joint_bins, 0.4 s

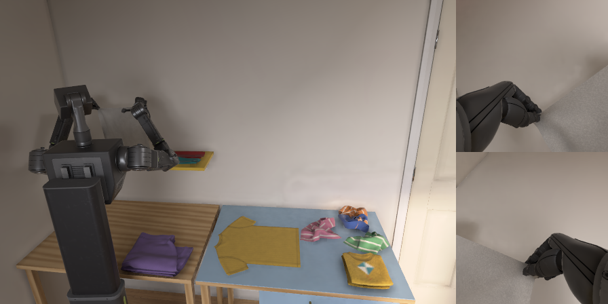R joints 61 12 -27 107 9 -68 44, 640 -54 1492, 75 37 -55, 62 -9 78, 0, tips 12 32 106, 16 43 106, 3 44 107, -10 38 102, -23 40 92. L joints 61 26 -15 97 36 -60 16, 676 193 1491, 72 -31 -62, -62 9 -78, 0, tips 12 -34 105, 20 -39 104, 4 -39 106, -10 -38 102, -23 -40 92. Torso joints 940. Base. Camera -1206 -642 1906, 93 4 -36, 3 -100 -5

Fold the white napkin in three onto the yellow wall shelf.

150 132 118 83 145 148 130 0 128 128 128 128 128 128 128 128 128 128 128 128 128 128 128 154 115 117 76 133 137 112 0 128 128 128 128 128 128 128 128 128 128 128 128 128 128 128 127 128 128 128
